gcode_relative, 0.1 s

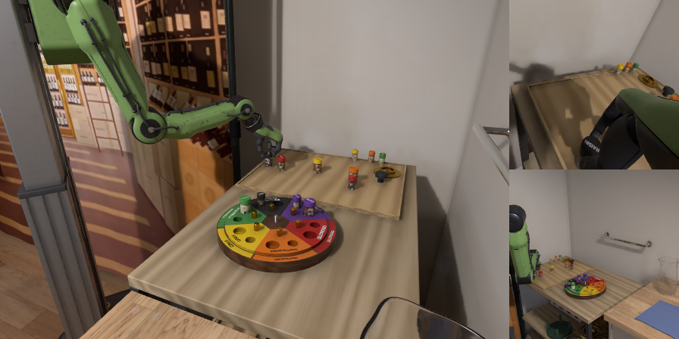R 575 -128 57, 7 25 -97, 96 -29 -1, 13, tips 15 25 124, 16 64 126, 6 44 69, -10 41 61. Base. Camera 52 -1063 444, 41 83 -38, 89 -45 -2

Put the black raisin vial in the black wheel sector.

G91 G1 X-2.2 Y-4.9 Z11.9 A0.3 B0.4 C-1.0 S0.0
